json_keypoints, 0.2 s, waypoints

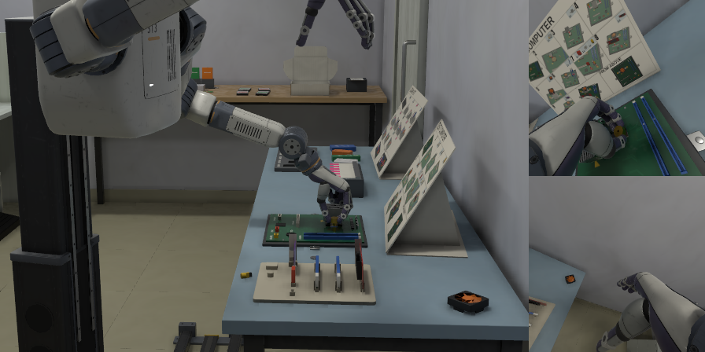R 451 17 1336, 0 0 -100, 100 0 0, 96, tips 15 -12 123, 21 106 124, 4 106 125, -13 107 122, -28 104 102. L 340 585 849, 0 0 -100, -94 -34 0, 12, tips 16 -33 124, 23 -60 125, 6 -60 125, -10 -40 63, -21 -40 56. Base. Camera 748 -1410 1431, -28 93 -23, 96 28 0
{"right": {"points": [450.8, 16.9, 1456.1, 392.9, 17.0, 1336.1, 508.9, 17.0, 1336.1], "thumb": [14.9, -12.0, 123.1], "index": [21.1, 105.6, 124.2], "middle": [3.9, 106.3, 125.3], "ring": [-12.6, 106.7, 121.6], "little": [-28.1, 104.4, 102.2]}, "left": {"points": [339.5, 585.5, 968.9, 324.6, 579.8, 848.9, 355.0, 590.7, 848.9], "thumb": [15.7, -33.0, 123.9], "index": [23.4, -60.2, 124.8], "middle": [5.5, -60.3, 125.2], "ring": [-9.6, -40.2, 62.6], "little": [-20.9, -39.9, 56.3]}, "base": [0.0, 0.0, 0.000]}

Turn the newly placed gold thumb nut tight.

{"right": {"points": [450.8, 17.3, 1455.8, 392.9, 17.2, 1335.8, 508.9, 17.3, 1335.8]}, "left": {"points": [339.4, 585.6, 969.0, 329.8, 584.0, 849.0, 349.6, 586.7, 849.0], "thumb": [16.6, -52.8, 116.9], "index": [21.7, -50.3, 121.0], "middle": [5.4, -50.3, 121.1], "ring": [-9.6, -40.2, 60.3], "little": [-20.5, -40.4, 55.0]}, "base": [0.0, 0.2, 0.000]}
